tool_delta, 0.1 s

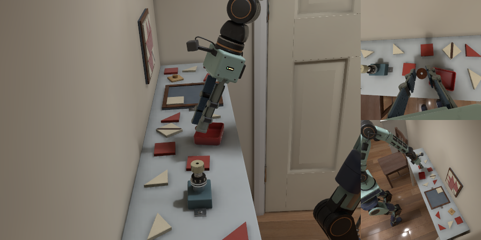R 15 428 857, -40 91 -9, -22 0 97, 33. Base. Camera 518, -4 44 90, 100 8 0

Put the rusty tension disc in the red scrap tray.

R469536486498499506496 B500500500
